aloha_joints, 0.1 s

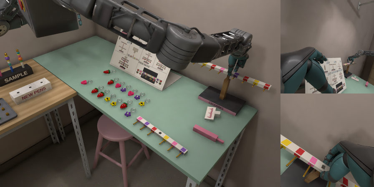R joints 54 54 -64 70 77 -42 -6, 652 -399 180, -1 1 -100, 96 29 0, 17, tips 17 27 125, 24 59 125, 6 59 125, -10 44 56. L joints -52 4 40 140 109 -69 -29, 242 254 311, 15 -84 -52, -92 7 -38, 96, tips 15 12 123, 21 -106 124, 4 -106 125, -13 -107 122. Torso joints 496. Base. Camera -165 -914 724, 42 67 -61, 85 -53 0
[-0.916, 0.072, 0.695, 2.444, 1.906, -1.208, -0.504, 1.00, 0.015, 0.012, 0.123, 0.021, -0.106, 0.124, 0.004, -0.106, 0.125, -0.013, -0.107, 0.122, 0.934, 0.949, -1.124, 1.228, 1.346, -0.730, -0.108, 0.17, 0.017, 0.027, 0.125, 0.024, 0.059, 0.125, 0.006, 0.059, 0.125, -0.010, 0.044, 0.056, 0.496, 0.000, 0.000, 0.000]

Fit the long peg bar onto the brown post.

[-0.916, 0.072, 0.695, 2.443, 1.906, -1.207, -0.505, 1.00, 0.015, 0.012, 0.123, 0.021, -0.106, 0.124, 0.004, -0.106, 0.125, -0.013, -0.107, 0.122, 0.934, 0.943, -1.121, 1.216, 1.356, -0.733, -0.124, 0.01, 0.017, 0.045, 0.120, 0.022, 0.050, 0.122, 0.006, 0.050, 0.121, -0.010, 0.044, 0.055, 0.496, 0.000, 0.000, 0.000]
